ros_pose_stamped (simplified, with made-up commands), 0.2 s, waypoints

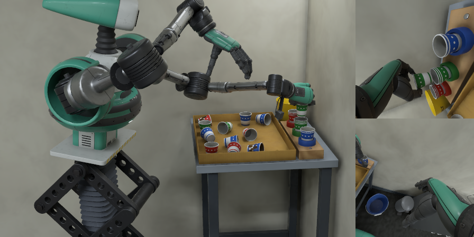R 431 -6 387, 0 0 -100, 100 0 0, 96, tips 15 -12 123, 21 106 124, 4 106 125, -13 107 122, -28 104 102. L 622 462 161, -9 85 -52, -99 -10 1, 25, tips 15 -19 125, 15 -75 126, 6 -43 72, -10 -40 63, -22 -39 57. Base. Camera 719 -1469 748, -28 91 -32, 96 28 -4
right_pose: {position: {x: 0.4310, y: -0.0059, z: 0.3874}, orientation: {x: -0.707, y: -0.707, z: 0.000, w: 0.002}}
right_gripper: {position: 0.0960}
right_thumb: {thumb_x: 0.0149, thumb_y: -0.0120, thumb_z: 0.1231}
right_index: {index_x: 0.0211, index_y: 0.1056, index_z: 0.1242}
right_middle: {middle_x: 0.0039, middle_y: 0.1063, middle_z: 0.1253}
right_ring: {ring_x: -0.0126, ring_y: 0.1067, ring_z: 0.1216}
right_little: {little_x: -0.0282, little_y: 0.1044, little_z: 0.1022}
left_pose: {position: {x: 0.6220, y: 0.4624, z: 0.1605}, orientation: {x: -0.647, y: 0.584, z: 0.365, w: 0.325}}
left_gripper: {position: 0.0249}
left_thumb: {thumb_x: 0.0148, thumb_y: -0.0195, thumb_z: 0.1246}
left_index: {index_x: 0.0151, index_y: -0.0752, index_z: 0.1257}
left_middle: {middle_x: 0.0064, middle_y: -0.0435, middle_z: 0.0721}
left_ring: {ring_x: -0.0100, ring_y: -0.0404, ring_z: 0.0635}
left_little: {little_x: -0.0216, little_y: -0.0393, little_z: 0.0575}
base: {forward: 0.0000, left: 0.0000, turn_left: 0.000}

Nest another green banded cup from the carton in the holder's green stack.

right_pose: {position: {x: 0.4308, y: -0.0059, z: 0.3875}, orientation: {x: -0.707, y: -0.707, z: 0.000, w: 0.002}}
left_pose: {position: {x: 0.6212, y: 0.4622, z: 0.1591}, orientation: {x: -0.647, y: 0.585, z: 0.365, w: 0.325}}
left_gripper: {position: 0.0223}
left_thumb: {thumb_x: 0.0149, thumb_y: -0.0216, thumb_z: 0.1244}
left_index: {index_x: 0.0151, index_y: -0.0742, index_z: 0.1257}
left_middle: {middle_x: 0.0064, middle_y: -0.0435, middle_z: 0.0725}
left_ring: {ring_x: -0.0100, ring_y: -0.0404, ring_z: 0.0641}
left_little: {little_x: -0.0213, little_y: -0.0394, little_z: 0.0578}
base: {forward: -0.0001, left: -0.0002, turn_left: 0.000}
